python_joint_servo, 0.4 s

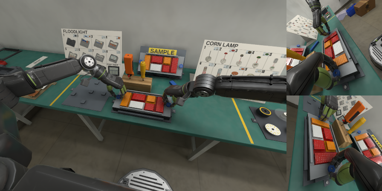R joints 104 35 -117 109 74 -35 32, 471 -41 56, 0 -1 -100, 62 79 0, 16, tips 14 31 124, 24 63 125, 6 61 125, -10 41 57, -22 40 52. L joints 81 61 -87 95 115 -62 -56, 468 239 55, 0 0 -100, -17 99 0, 17, tips 15 -31 124, 24 -64 125, 7 -62 125, -10 -41 58, -21 -40 53. Torso joints 349. Base. Head 12 48. Camera 101 18 512, 65 14 -75, 21 -98 0
right.servo_j([1.807, 0.603, -2.037, 1.901, 1.295, -0.612, 0.563])
right.gripper.move(0.016)
right.move_thumb(0.014, 0.031, 0.124)
right.move_index(0.024, 0.063, 0.125)
right.move_middle(0.006, 0.061, 0.125)
right.move_ring(-0.010, 0.041, 0.057)
right.move_little(-0.022, 0.040, 0.052)
left.servo_j([1.410, 1.071, -1.516, 1.653, 2.011, -1.076, -0.974])
left.gripper.move(0.017)
left.move_thumb(0.015, -0.031, 0.124)
left.move_index(0.024, -0.064, 0.125)
left.move_middle(0.007, -0.062, 0.125)
left.move_ring(-0.010, -0.041, 0.058)
left.move_little(-0.021, -0.040, 0.053)
torso.move(0.349)
base.move(0.000, 0.000, 0.000)
head.move(0.210, 0.839)

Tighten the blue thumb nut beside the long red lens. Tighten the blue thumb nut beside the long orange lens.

right.servo_j([1.673, 0.495, -1.864, 2.009, 0.870, -1.228, 1.542])
right.gripper.move(0.002)
right.move_thumb(0.018, 0.053, 0.116)
right.move_index(0.022, 0.052, 0.122)
right.move_middle(0.006, 0.052, 0.120)
right.move_ring(-0.010, 0.043, 0.056)
right.move_little(-0.022, 0.042, 0.051)
left.servo_j([1.412, 0.826, -1.475, 1.321, 2.117, -1.582, -1.650])
left.gripper.move(0.002)
left.move_thumb(0.017, -0.052, 0.116)
left.move_index(0.022, -0.053, 0.122)
left.move_middle(0.006, -0.050, 0.120)
left.move_ring(-0.010, -0.042, 0.057)
left.move_little(-0.021, -0.041, 0.052)
torso.move(0.350)
